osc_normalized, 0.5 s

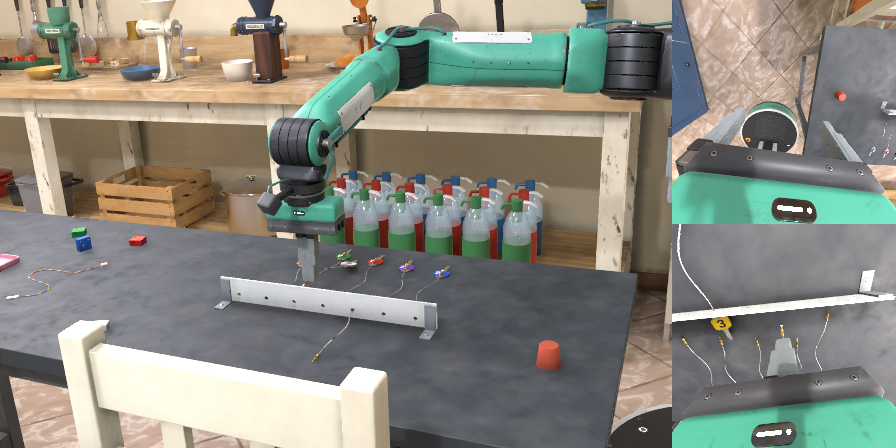R 578 -612 42, -2 -1 -100, 21 -98 0, 0. L 622 -33 242, 0 0 -100, 0 -100 0, 110. Camera 1494 23 506, -80 -51 -33, -52 85 -6

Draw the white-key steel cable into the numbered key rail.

[0.034, -0.012, -0.083, 0.000, 0.004, 0.010, 1.00, 0.000, 0.001, 0.000, 0.000, 0.000, 0.001, -1.00]
